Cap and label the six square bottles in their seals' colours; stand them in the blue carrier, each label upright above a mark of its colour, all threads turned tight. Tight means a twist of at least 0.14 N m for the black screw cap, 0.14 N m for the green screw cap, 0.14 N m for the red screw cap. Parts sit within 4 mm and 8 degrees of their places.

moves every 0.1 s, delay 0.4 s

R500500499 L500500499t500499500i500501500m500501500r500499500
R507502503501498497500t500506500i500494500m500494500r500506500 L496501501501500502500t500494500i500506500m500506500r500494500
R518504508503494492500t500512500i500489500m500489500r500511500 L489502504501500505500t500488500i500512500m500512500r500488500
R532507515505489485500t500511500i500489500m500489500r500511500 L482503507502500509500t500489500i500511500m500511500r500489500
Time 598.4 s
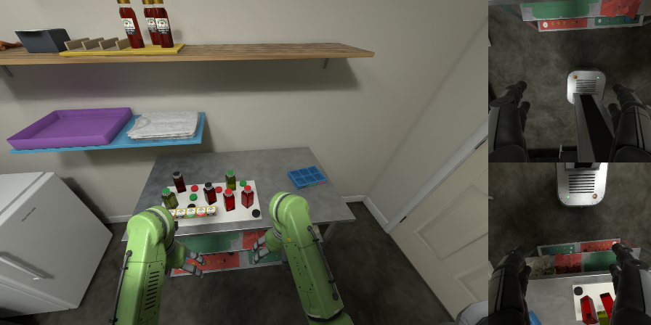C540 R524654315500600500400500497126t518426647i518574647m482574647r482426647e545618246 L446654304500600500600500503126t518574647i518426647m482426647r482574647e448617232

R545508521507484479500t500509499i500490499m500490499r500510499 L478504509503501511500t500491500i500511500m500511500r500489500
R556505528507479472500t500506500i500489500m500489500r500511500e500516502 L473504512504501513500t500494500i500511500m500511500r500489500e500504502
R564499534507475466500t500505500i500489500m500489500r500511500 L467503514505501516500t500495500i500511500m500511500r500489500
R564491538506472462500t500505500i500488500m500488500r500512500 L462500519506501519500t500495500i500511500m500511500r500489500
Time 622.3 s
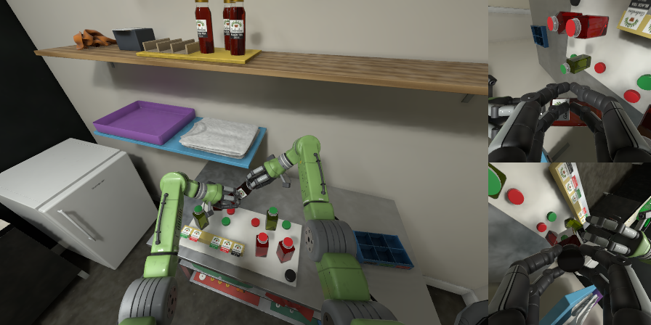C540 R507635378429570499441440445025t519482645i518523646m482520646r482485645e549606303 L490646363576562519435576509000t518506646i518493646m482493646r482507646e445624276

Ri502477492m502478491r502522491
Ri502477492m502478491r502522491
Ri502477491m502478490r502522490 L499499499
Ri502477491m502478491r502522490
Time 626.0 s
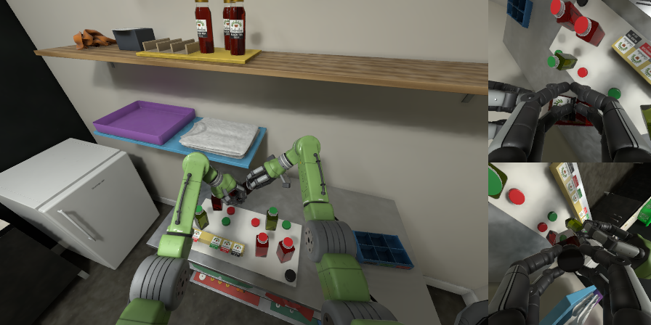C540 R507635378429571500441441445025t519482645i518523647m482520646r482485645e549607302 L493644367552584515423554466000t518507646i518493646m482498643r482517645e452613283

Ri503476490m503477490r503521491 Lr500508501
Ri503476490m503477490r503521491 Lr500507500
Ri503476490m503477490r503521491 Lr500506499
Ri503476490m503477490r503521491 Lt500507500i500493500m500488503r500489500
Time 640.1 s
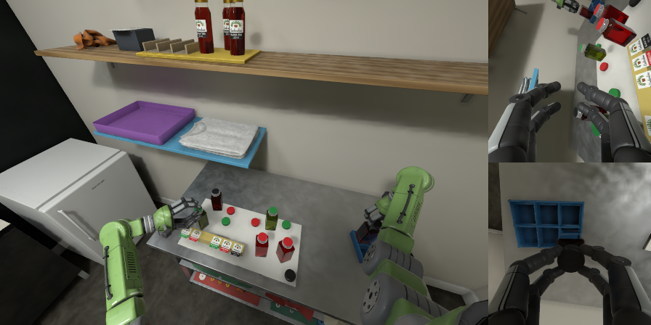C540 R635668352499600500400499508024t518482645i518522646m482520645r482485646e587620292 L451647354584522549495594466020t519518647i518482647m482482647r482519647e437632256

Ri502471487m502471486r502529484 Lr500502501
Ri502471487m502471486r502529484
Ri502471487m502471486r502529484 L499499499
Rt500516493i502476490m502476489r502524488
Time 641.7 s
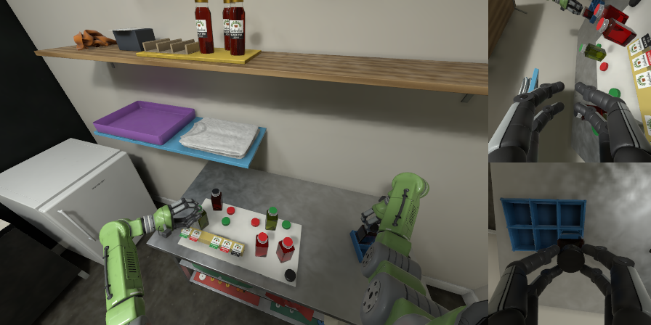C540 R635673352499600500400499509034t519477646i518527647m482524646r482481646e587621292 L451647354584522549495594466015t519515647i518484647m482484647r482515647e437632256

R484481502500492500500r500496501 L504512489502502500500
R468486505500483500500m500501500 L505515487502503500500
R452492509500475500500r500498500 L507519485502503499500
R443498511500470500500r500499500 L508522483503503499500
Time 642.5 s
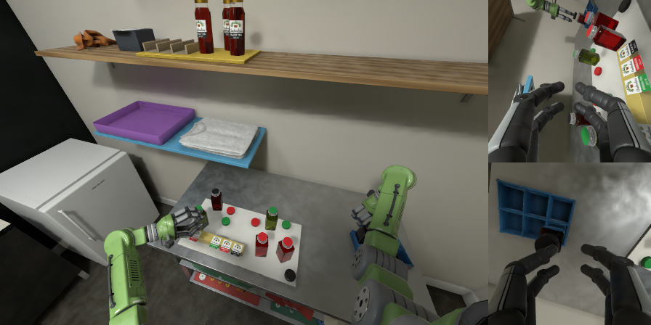C540 R620666355500600501402500482035t518475647i518526647m482526646r482475646e581624293 L454655348586520546494595469015t519515647i518484647m482484647r482515647e439634254

R439502512500467501500 L511528478504504499500
R439503512500468501500 L511528478504504499500
R440504512500468500500 L511526479504504499500
R440507512500468500500 L510524481504503499500
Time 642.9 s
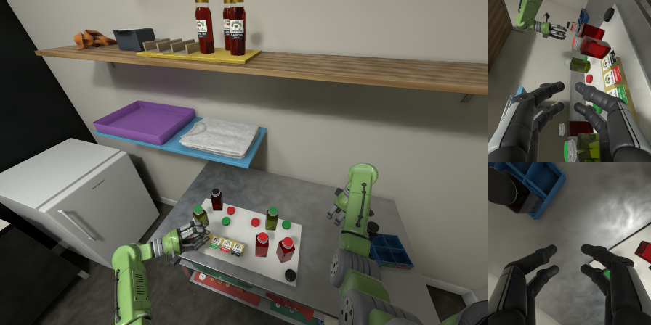C540 R596668360501600500421501439036t518474647i518526647m482526646r482474646e568629292 L459666339589517542494597475015t519515647i518484647m482484647r482515647e442637249

R444516511500470501500 L508520484503503499500
R450527510500474501500 L507518486502502499500
R463538507500480500500 L507514488502502499500
R477544504501487500500 L506511490
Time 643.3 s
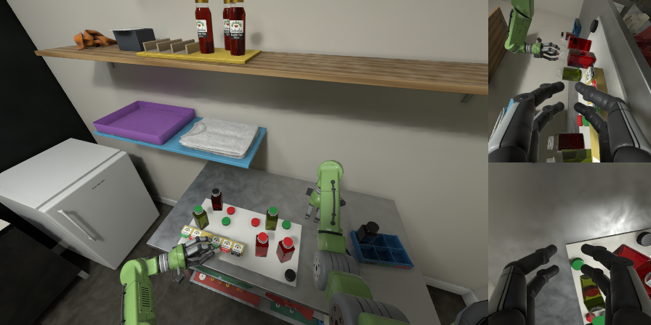C540 R570670366501600500458501409036t518474647i518526647m482526646r482474646e557631294 L464678330592513538494598481015t519515647i518484647m482484647r482515647e444640245

R490540501501494501500 L503506494501501500500
R497529500
R501514499
R501505498501500500500
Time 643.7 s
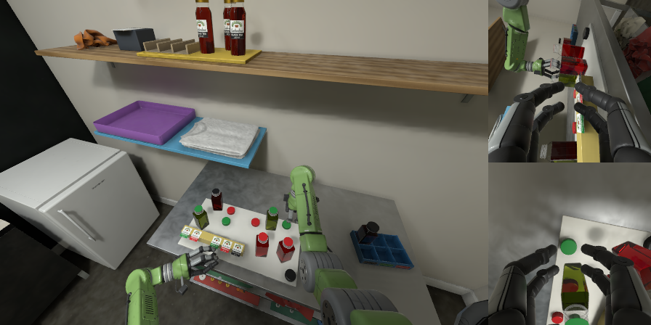C540 R552682370501600499491499400036t518474647i518526647m482526646r482474646e549633295 L468685325593510536495599485015t519515647i518484647m482484647r482515647e445642244

R501500499
hold
R501500499t500498500i500503500m500502500r500497500 L499500500
R501506500t500495500i500505500m500505500r500495500 L496506504
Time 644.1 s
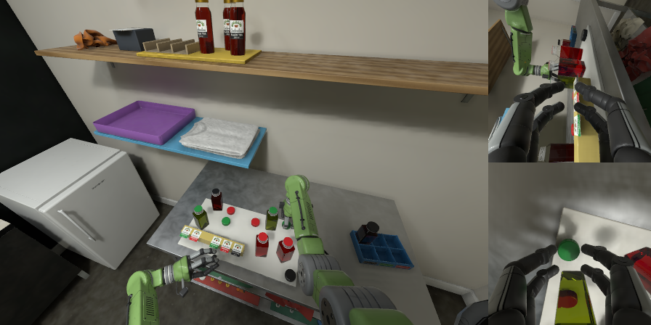C540 R550693370500600500494500400036t518474647i518526647m482526646r482474646e548634293 L468686324593510535495599485015t519515647i518484647m482484647r482515647e445642244

R502514500t500496500i500505500r500495500 L492512509
R501518500 L490515515
R500518500 L492514519
R500510500 L498509519
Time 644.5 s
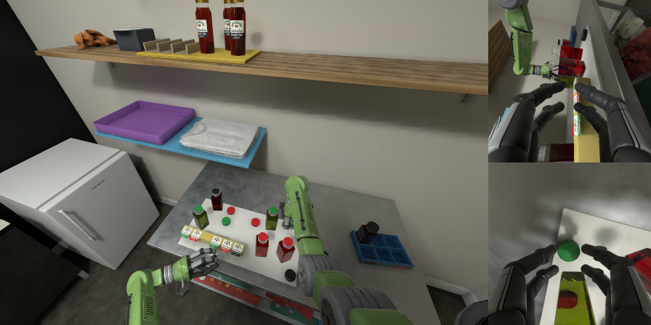C540 R550693371500600500494500400039t518473647i518527647m482527646r482473646e548635293 L468686324593510535495599485015t519515647i518484647m482484647r482515647e445642244

R500503499 L502503515
L503500508500499501500
L502499502
hold
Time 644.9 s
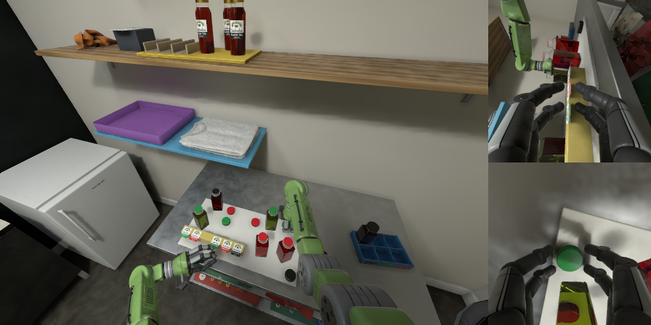C540 R550700371500600500494500400046t518469647i518531647m482531646r482469646e548634293 L464692331593509535496599486015t519515647i518484647m482484647r482515647e440643253

hold
hold
hold
hold
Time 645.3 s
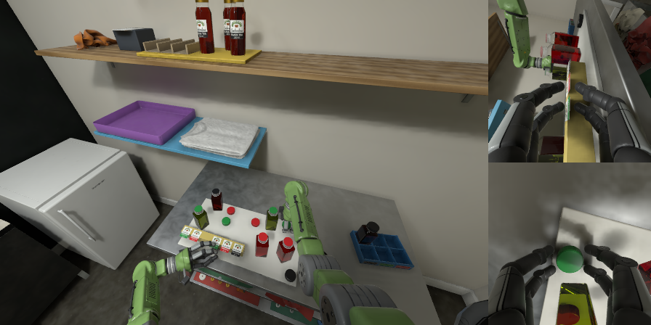C540 R550701371500600500494500400046t518469647i518531647m482531646r482469646e548635293 L465692334593510536495599485015t519515647i518484647m482484647r482515647e438643256

R501499500 L500499500
hold
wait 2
Rt500505500i500495500m500495500r500505500 Lt500495500i500505500m500505500r500495500
hold
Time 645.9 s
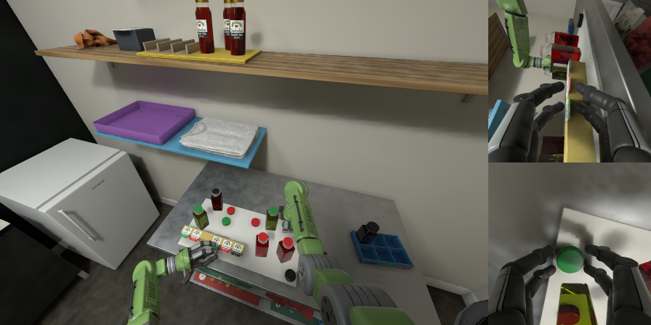C540 R551700371500600500494500400046t518469647i518531647m482531646r482469646e548634294 L465692335593510536495599485015t519515647i518484647m482484647r482515647e438643256

Rt500505500i500495500m500495500r500505500 Lt500494500i500505500m500505500r500495500
Rt500505500i500495500m500495500r500505500 Lt500495500i500505500m500506500r500495500
R500500499t500505500i500495500m500495500r500505500 Lt500495500i500505500m500505500r500495500
Rt500505500i500495500m500495500r500505500 Lt500496500i500505500m500506500r500495500
Rt500505500i500495500m500495500r500505500 Lt500498499i500503499m500503499r500497499
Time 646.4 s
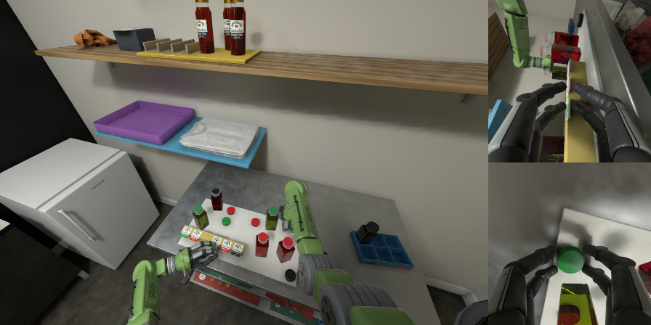C540 R551701371500600500494500400036t518474647i518526647m482526646r482473646e548634293 L465692335593510536495599485006t519510647i518489647m482489647r482511647e438643256

Rt500501500i500495500m500501500r500505500 Lt500493496i500510495m500510495r500491495
Rt500503499i500496499m500495499r500504499 Lt500492495i500512493m500513493r500488493
Rt500510496i500486495m500485495r500513495 Lt500497499i500504498m500505498r500495498
Rt500516493i500477490m500475490r500521491
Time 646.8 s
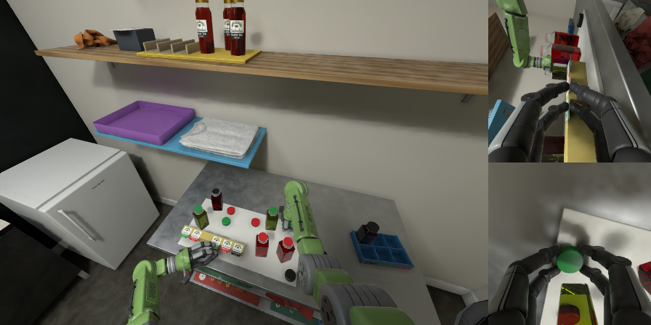C540 R551701371500600500494500400027t519479647i518522647m482523647r482478647e548634294 L465692335593510536495599485000t519506647i518492647m482493647r482507647e438643256

Rt500517493i500475489m500474489r500523490 Lt500498499i500503499m500505498
R500495499i500477490r500523490 L500496498
R500487499m500476490 L500490497
R500475499 L499483498502502501500r500495498
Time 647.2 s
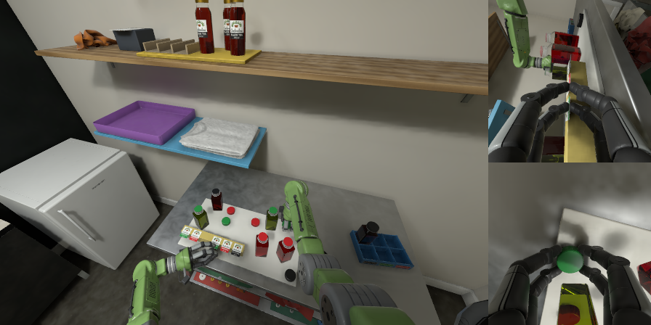C540 R551701371500600500494500400022t519482646i518520646m482521646r482480646e548634294 L465692335593510536495599485000t519506646i518493646m482493647r482507646e438643256

R500463499 L498475502506504503500
R499455498 L497467509511507506500
R497449499500498500500 L497459514515511508500
R491449499499494500500 L496454518518513510500
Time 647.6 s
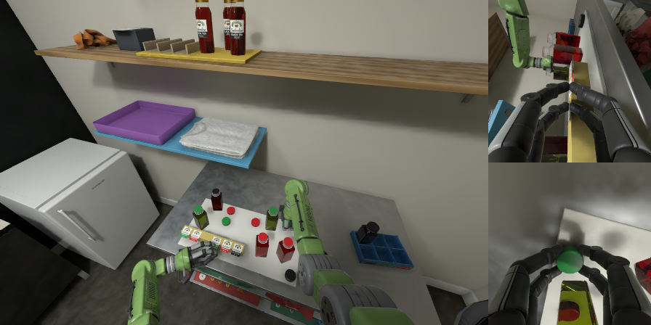C540 R551698371500600500494500400021t519483646i518519646m482520646r482480646e548635293 L465690334593510536494599485000t519506646i518493646m482493647r482507647e439643255

R484453498499488500500 L495452519519514511500t500498499
R475460496499482500500e490491509 L495451519519514511500
R467469495499477500500 L496451518519513512500
R464478494499474500500 L497453517518512511500
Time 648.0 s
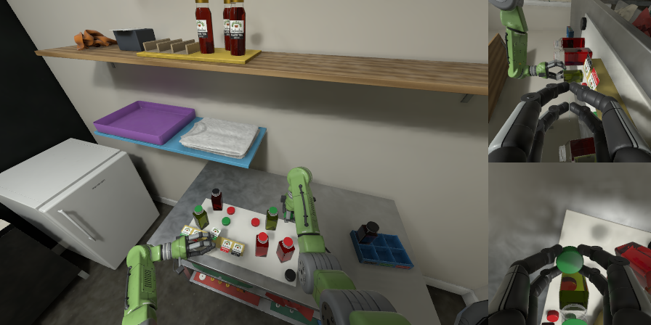C540 R549676371500600501498501400021t519483646i518519646m482520646r482480646e547632295 L464673340596515525482598507000t519506646i518493646m482493647r482507647e437639259

R465486494499475500500 L497456516517512510500
R469491494500478500500 L497464513514510509500
R477494496500483500500 L498473509511507507500
R486497497500489501500 L500484505506504504500
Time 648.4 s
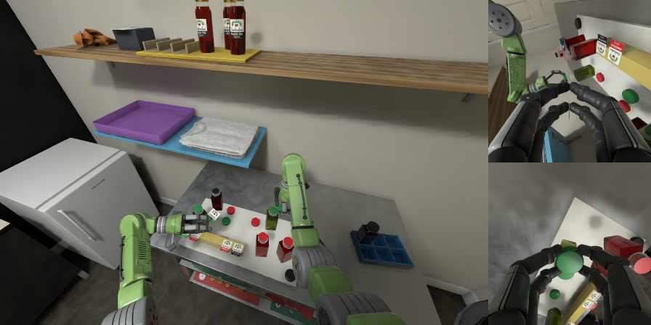C540 R539663369500600501523501403021t519483646i518519646m482520646r482480646e544630297 L462656346596526514471590534000t519506646i518493646m482493647r482507647e435634266

R494498498 L501492502503502501500
hold
L501499498500500500500
hold
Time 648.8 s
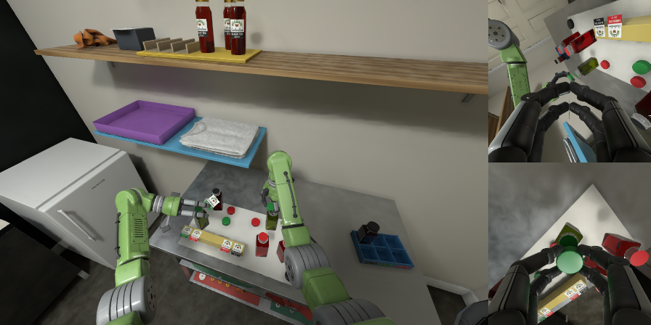C540 R527660368501600501550500414021t519483646i518519646m482520646r482480646e538626296 L461643351594535507467578554000t519506646i518493646m482493647r482507647e433627275

hold
L500500499
hold
R501499498t499514494i501478491m501476490r501524489
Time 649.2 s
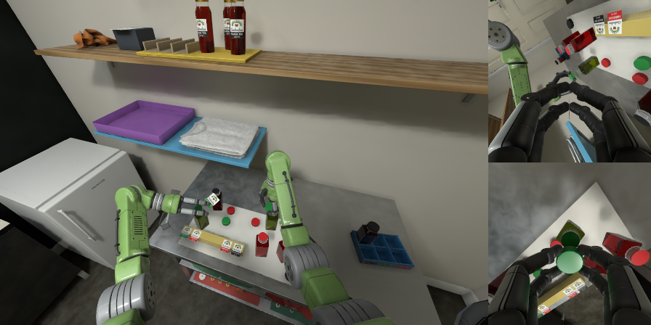C540 R526660368500600501552501415021t519483646i518519646m482520646r482480646e538626296 L461642351593535507467577555000t519506646i518493646m482493647r482507647e432626276

hold
hold
R501499498i501478491m501476490r501523490
hold
hold
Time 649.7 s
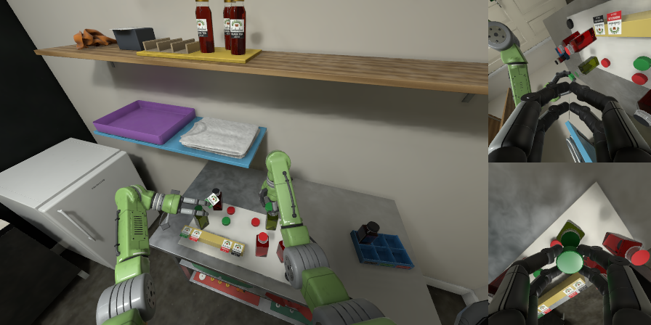C540 R526660368500600501552501415021t519483646i518519646m482520646r482481646e538626296 L461642351593535507467577555000t519506646i518493646m482493647r482507647e432626276

R506505502
R511511505499499499500e504501504
R512515506e505500503
R509516504i501478491m501476490r501524490
R506515501i501478491m501476490r501524490
R503512499501501500500i501478491m501476490r501523490
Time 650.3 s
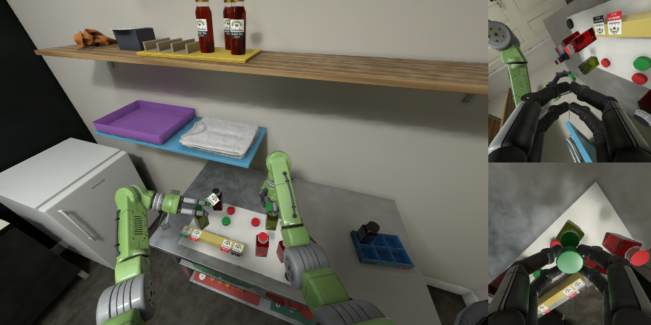C540 R527661368500600501552501414021t519483646i518519646m482520646r482481646e538627296 L461642352593535507467577555000t519506646i518493646m482493647r482507647e432626276

R501508498501509500500i501478491m501476490r501523490
R500503498500520500500i501478491m501476490r501523490
R500502498500534500500i501478491m501476490r501523490
R501502498500546500500i501478491m501476490r501523490
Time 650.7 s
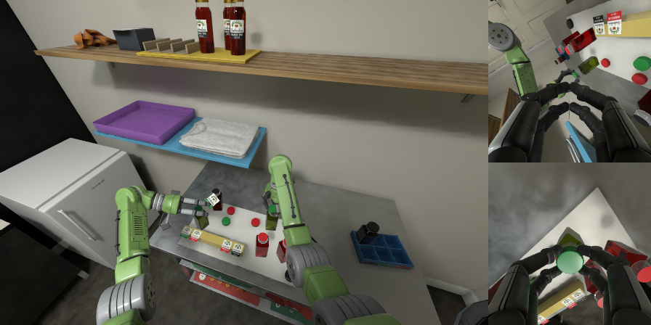C540 R531669370501600499552499415021t519483646i518519646m482520646r482481646e540629296 L461642351593535507467577555000t519506646i518493646m482493647r482507647e432626276

R501502498500552500500i501478491m501476490r501523490
R500502498500554500500i502478491m502476490r501523490
R500502498500555499500i502478491m502476490r502523490
R500502498500555499500i502478491m502476490r502523490
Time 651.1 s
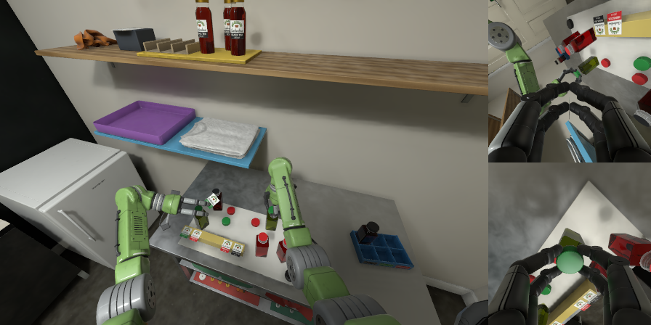C540 R531670370501600500520500402021t519483646i518519646m482520646r482481646e540628296 L461642352593535507467577555000t519506646i518493646m482493647r482507647e432626276

R500502498500554500500i502478491m502476490r502523490
R500502498500554500500i502478491m502476490r502523490e500497500
R500502498500554500500i502478492m502476491r502523490
R500502499500554500500i502478492m502476491r502523490 Lt500497499
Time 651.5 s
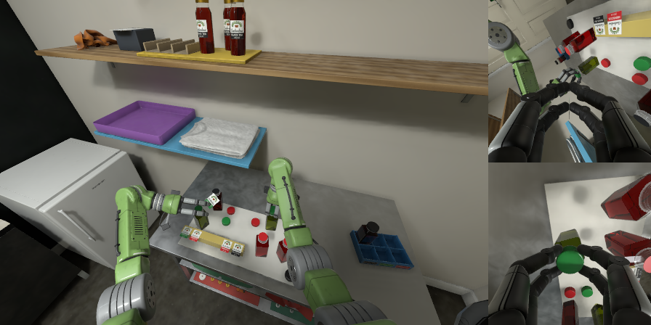C540 R531670370501600500454500411021t519483646i518519646m482520646r482481646e540627296 L461642352593535507467577555000t519506646i518493646m482493647r482507647e432626276

R500502499500555500500i502478492m502476491r502523490
R500502498499554500500i502478491m502476490r502523490
R500502498500554500500i502478491m502476490r502523490e500496500
R500502498500554500500t498514495i502478491m502476490r502523490
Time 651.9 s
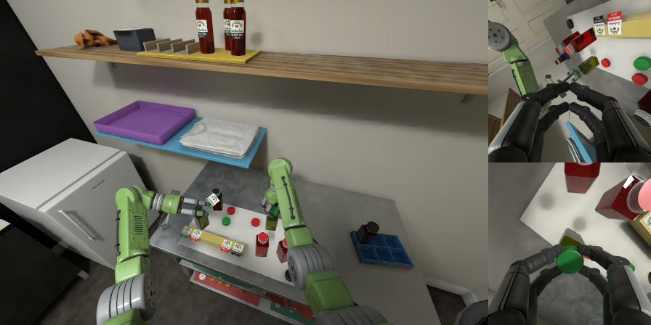C540 R531670370501600500403501478021t519483646i518519646m482520646r482481646e540624295 L461642352593535507467577555000t519506646i518493646m482493647r482507647e432626277

R500502498500555500500i502478491m502476490r502523490
R500502498500555500500i502478491m502476490r502524490
R500502499500554500500i502478491m502476490r502524490e500496501
R501502499500554500500t499515494i502478491m502476490r502524490 Lt500498499
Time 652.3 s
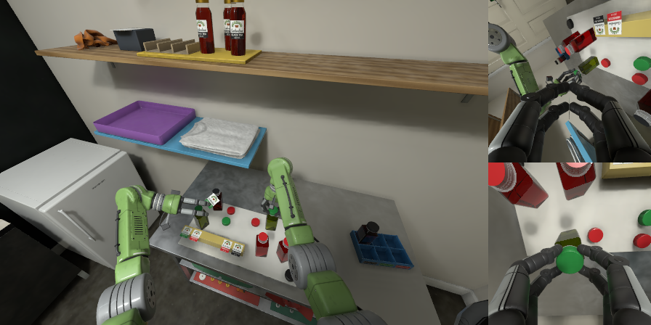C540 R531670370501600500410501543021t519483646i518519646m482520646r482481646e540623295 L461642352593535507467577555000t519506646i518493646m482493647r482507647e432626277

R501502499500554500500i502479491m502476490r502524489
R501502498500555500500i502478491m502476490r502524489
R501502498500554500500i502479491m502476490r502524489
R501502498500554500500i502479492m502476490r502524490
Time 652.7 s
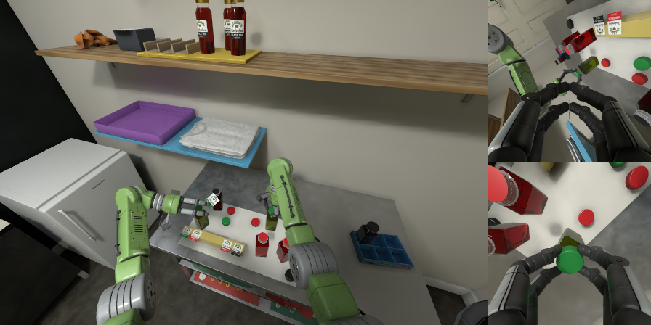C540 R531670370501600500466500594021t518482646i518519646m482520646r482481646e540620295 L461642352593535507467577555000t519506646i518493646m482493647r482507647e432626277

R501502498500555500500i502479492m502476490r502523490e500495499
R501502498500554500500i502479492m502476490r502523490
R501502498500548500500i502478491m502476490r502523490
R501501498500539500500i502478491m502476490r502524490
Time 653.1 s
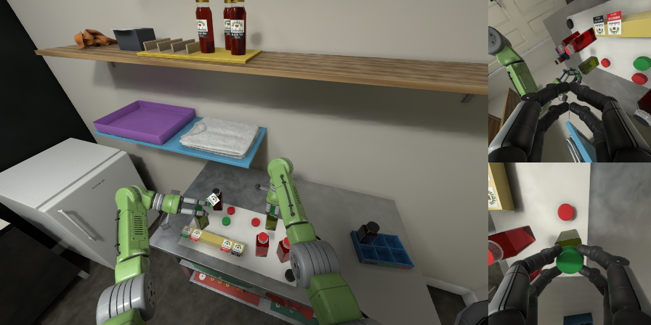C540 R531670370500600500541500591021t518482646i518519646m482520646r482481646e540617294 L461642352593535507467577555000t519506646i518493646m482493647r482507647e432626276

R500493498i502479492m502476490r502524490
R499483499500501501500i502479492m502476490r502524490
R496478501501477504500i502479491m502476490r502524489e501497504 Le500499501
R494481501502457507500i502478491m502476490r502524489e503500506
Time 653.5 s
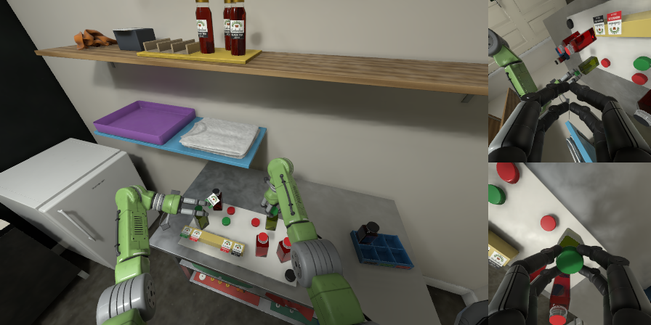C540 R531671370500600500592500539021t518482646i518519646m482520646r482481646e540614294 L461642352593535507467577555000t519506646i518493646m482493647r482507647e432626276

R492483501503447509500i502478491m502476490r502524489
R492484502505446509500i502478491m502476490r502524489
R493485502507446509500i502478491m502476490r502524489
R493486502509446509500i502478491m502476490r502524489
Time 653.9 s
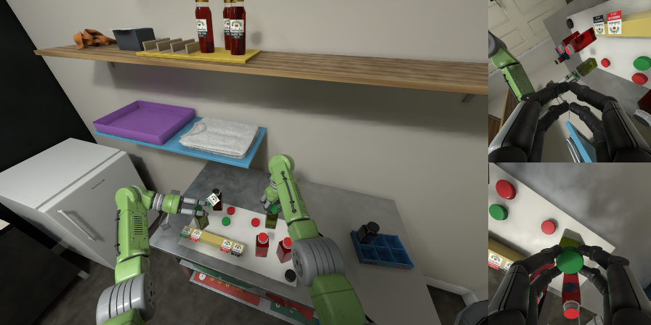C540 R530665370498600500594502534021t518482646i518519646m482520646r482481646e540612293 L461642351593535507467577555000t519506646i518493646m482493647r482507647e432626276

R492486502511446510500i502478491m502476490r502524489
R492486502512446510500i502478491m502476490r502524489
R492486502514447509500i502478491m502476490r502524489
R492486502516448509500i502478491m502476490r502524489
